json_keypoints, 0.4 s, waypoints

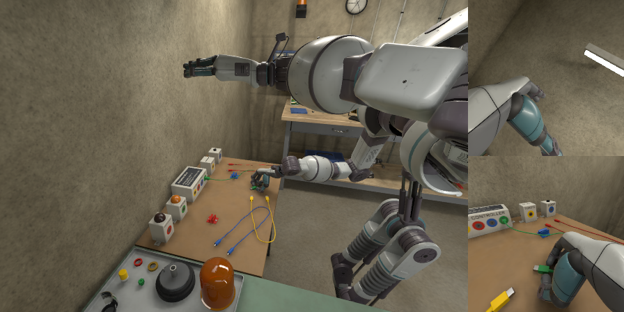R 552 -270 -1, 44 28 -85, 52 -85 -1, 11, tips 25 36 133, 26 81 135, 9 55 92. L 705 59 682, 69 -69 -25, -73 -66 -20, 119, tips 21 14 152, 30 -130 154, 6 -130 154. Base. Camera 543 801 803, 10 -87 -49, -99 -11 -1
{"right": {"points": [498.4, -303.2, 101.5, 543.4, -256.4, -0.6, 559.8, -283.1, -0.8], "thumb": [25.0, 36.0, 133.1], "index": [26.1, 80.7, 135.2], "middle": [8.8, 54.6, 92.5]}, "left": {"points": [623.2, 141.2, 711.1, 654.8, 13.3, 667.8, 756.0, 104.5, 695.5], "thumb": [21.5, 13.5, 151.9], "index": [29.9, -129.6, 153.6], "middle": [5.8, -130.1, 154.5]}, "base": [0.0, 0.0, 0.000]}

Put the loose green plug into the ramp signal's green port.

{"right": {"points": [501.2, -301.7, 100.6, 547.6, -257.4, -1.6, 561.0, -279.2, -1.7], "thumb": [23.6, 41.0, 133.0], "index": [26.1, 75.7, 135.2], "middle": [8.8, 54.6, 92.6]}, "left": {"points": [623.6, 141.1, 711.5, 655.3, 13.2, 668.2, 756.5, 104.4, 696.0]}, "base": [0.1, 0.0, 0.000]}
